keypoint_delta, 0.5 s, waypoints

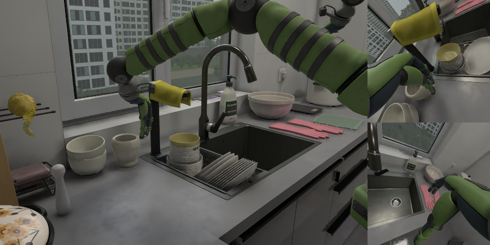R 501 107 1099, 0 100 0, -12 0 99, 118, tips 15 -28 141, 23 110 144, 6 110 144. L -137 322 943, 0 100 2, -24 2 -97, 6, tips 15 -29 146, 23 -51 143, 6 -49 144. Camera 474, 0 29 96, 100 0 0

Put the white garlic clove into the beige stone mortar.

L432511565504501518491499508t501494500i499504498m500503499
